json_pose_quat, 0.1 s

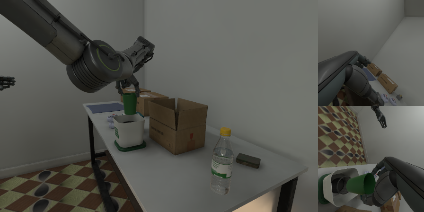R 736 -357 266, 40 -4 -91, 10 100 0, 45, tips 18 12 148, 18 97 149, 8 53 75, -12 51 67, -26 50 61. L 663 364 291, 55 -82 -17, -82 -50 -29, 114, tips 18 13 147, 25 -124 148, 5 -124 149, -15 -125 145, -33 -123 122. Camera -63 -742 407, 94 27 -22, 28 -96 2
{"right": {"position": [0.736, -0.357, 0.266], "rotation": [0.206, 0.047, 0.977, -0.011], "gripper": 0.045, "thumb": [0.018, 0.012, 0.148], "index": [0.018, 0.097, 0.149], "middle": [0.008, 0.053, 0.075], "ring": [-0.012, 0.051, 0.067], "little": [-0.026, 0.050, 0.061]}, "left": {"position": [0.663, 0.364, 0.291], "rotation": [0.215, 0.615, -0.452, 0.609], "gripper": 0.114, "thumb": [0.018, 0.013, 0.147], "index": [0.025, -0.124, 0.148], "middle": [0.005, -0.124, 0.149], "ring": [-0.015, -0.125, 0.145], "little": [-0.033, -0.123, 0.122]}}

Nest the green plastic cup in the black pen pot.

{"right": {"position": [0.736, -0.357, 0.229], "gripper": 0.030, "thumb": [0.018, 0.024, 0.147], "index": [0.019, 0.085, 0.148]}}
